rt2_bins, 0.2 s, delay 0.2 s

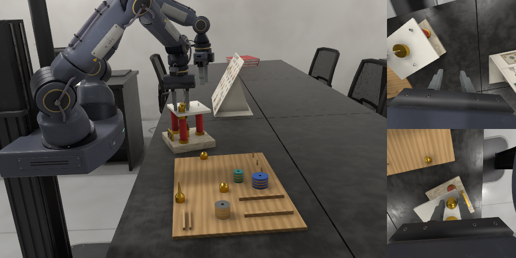R 395 94 165, 0 0 -100, -100 5 0, 33. L 482 300 222, 0 0 -100, 29 96 0, 42. Base. Camera 481 -1149 483, -4 95 -31, 100 2 -6

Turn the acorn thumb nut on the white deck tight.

0 128 127 127 128 128 213 178 128 128 128 128 128 128 159 128 128 128
